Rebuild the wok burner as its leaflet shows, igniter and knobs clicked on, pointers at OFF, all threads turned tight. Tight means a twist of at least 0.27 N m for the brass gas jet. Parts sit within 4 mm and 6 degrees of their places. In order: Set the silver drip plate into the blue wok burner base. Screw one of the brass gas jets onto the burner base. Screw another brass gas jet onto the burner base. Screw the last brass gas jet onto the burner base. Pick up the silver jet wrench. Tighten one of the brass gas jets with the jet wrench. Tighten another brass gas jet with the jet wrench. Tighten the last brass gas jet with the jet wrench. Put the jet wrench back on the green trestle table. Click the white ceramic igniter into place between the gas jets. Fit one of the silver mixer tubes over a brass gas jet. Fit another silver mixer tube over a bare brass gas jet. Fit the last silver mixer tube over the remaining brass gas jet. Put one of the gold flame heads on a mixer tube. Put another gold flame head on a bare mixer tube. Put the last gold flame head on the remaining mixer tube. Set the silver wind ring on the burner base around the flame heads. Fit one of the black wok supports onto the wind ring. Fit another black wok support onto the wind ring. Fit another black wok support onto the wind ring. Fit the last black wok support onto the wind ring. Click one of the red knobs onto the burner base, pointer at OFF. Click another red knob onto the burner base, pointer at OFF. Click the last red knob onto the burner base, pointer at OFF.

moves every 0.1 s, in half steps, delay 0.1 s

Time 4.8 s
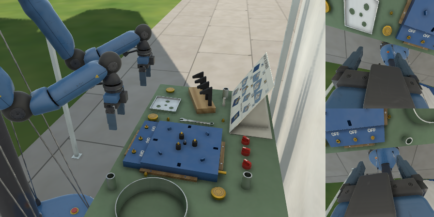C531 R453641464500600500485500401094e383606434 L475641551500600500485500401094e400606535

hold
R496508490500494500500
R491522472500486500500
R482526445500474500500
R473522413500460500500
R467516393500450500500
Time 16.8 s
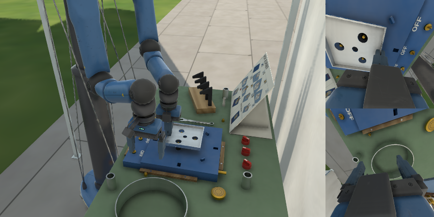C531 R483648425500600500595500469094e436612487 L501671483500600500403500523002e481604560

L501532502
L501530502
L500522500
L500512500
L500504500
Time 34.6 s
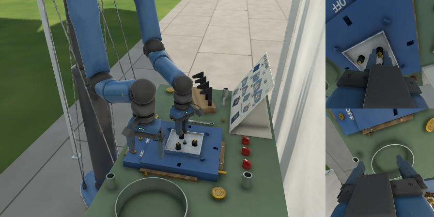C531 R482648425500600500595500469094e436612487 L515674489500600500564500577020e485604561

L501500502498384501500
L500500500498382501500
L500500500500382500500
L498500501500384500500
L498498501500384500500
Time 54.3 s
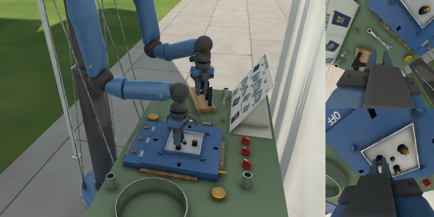C531 R511673471500600500550500586014e435612496 L540648530500600500403500476021e484611584

hold
R500500500500526500500
R500500500500574500500
R500500500500606500500
R500500500500616500500
R500500500500616500500
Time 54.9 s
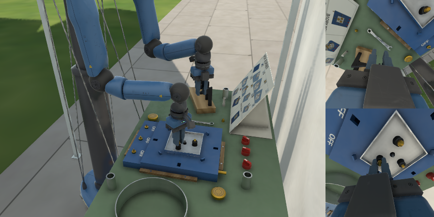C531 R511673471500600500585500553014e435612496 L540648530500600500403500476021e484611584

R500500500500616500500
R500500500500618500500
R500500500500618500500
R500500500500618500500
R498500501500616500500
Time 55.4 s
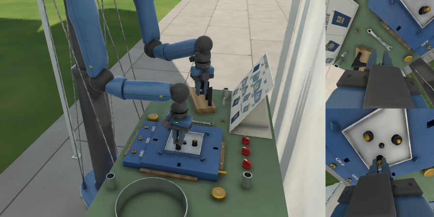C531 R511673471500600500584500446014e436612496 L540648530500600500403500476021e484611584

R498500501500616500500
R498500501500616500500
R498500501500616500500
R498500501500618500500
R498500501500618500500
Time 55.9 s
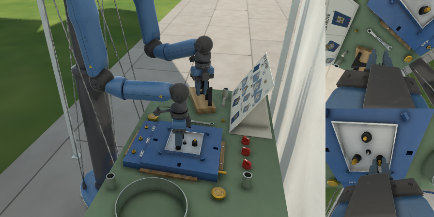C531 R512673471500600500488500401014e435612496 L540648530500600500403500476021e484611584

R498500501500616500500
R498500501500616500500
R498500501500618500500
R498500501500618500500
R499500502500616500500
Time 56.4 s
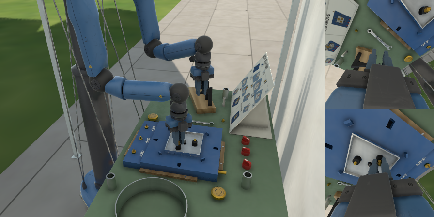C531 R511673471501600500405500468014e435612496 L540648530500600500403500476021e484611584

R499500502500616500500
R501500502500616500500
R501500502500616500500
R500500500500616500500
R500500500500618500500
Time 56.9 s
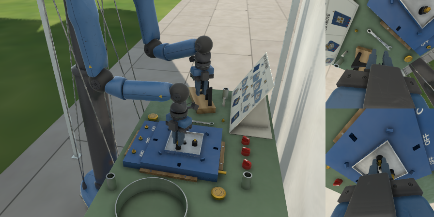C531 R511674471500600499439500579014e435612496 L539648530500600500403500476021e484611584

R500500500500618500500
R500500500500590500500
R500500500500542500500
hold
hold
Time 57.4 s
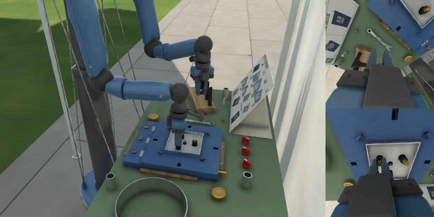C531 R511674471500600500509500600014e435612496 L540648530500600500403500476021e484611584

R500500500500500500510
R500500500500500500507
hold
hold
R500500500500492500500
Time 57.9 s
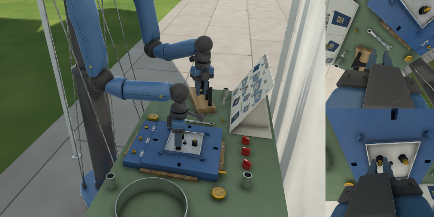C531 R511674471500600500509500600021e435612496 L540648530500600500403500476021e484611584

R500500500500450500500
R500500500500406500500
R500498500500386500500
R500498500500384500500
R500500500500384500500
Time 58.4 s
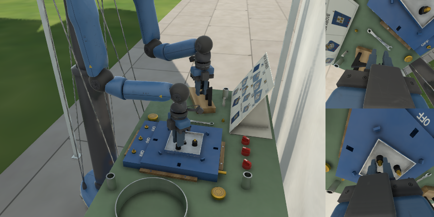C531 R511674471500600499433500575021e435612496 L540648530500600500403500476021e484611584

R500500500500382500500
R500500500500382500500
R500500500500384500500
R498500501501384502500
R500498500501384502500
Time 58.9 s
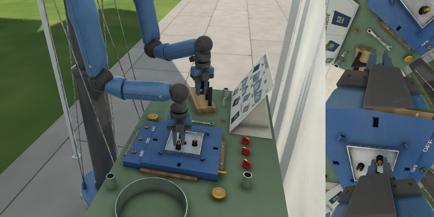C531 R511674471500600500401500483021e435612496 L540648530500600500403500476021e484611584

R500498500500382500500
R501500502500382500500
R501500502500382500500
R500500500500384500500
R498500501500384500500
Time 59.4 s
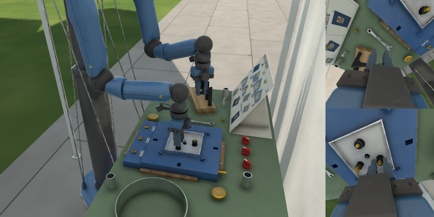C531 R512674471500600500473500404021e435612496 L540648530500600500403500476021e484611584

R498500501500384500500
R500498500500384500500
R500498500500382500500
R500500500500382500500
R500500500500384500500
